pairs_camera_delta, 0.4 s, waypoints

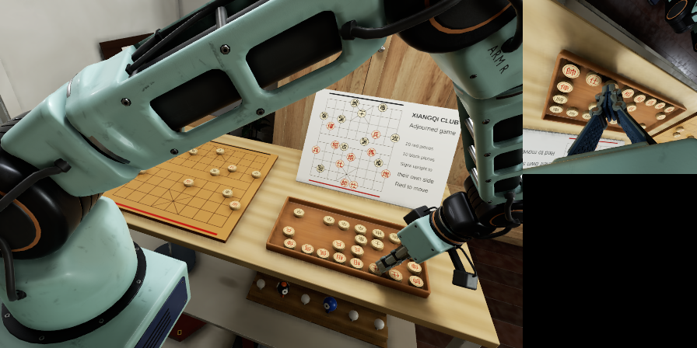R 266 193 622, -22 58 79, -90 20 -39, 0. Base. Camera 1306, 6 -83 -55

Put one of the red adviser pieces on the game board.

position x=-4 y=+7 z=+12 grip=+1 | base forward=+0 left=+0 turn_left=+0.0
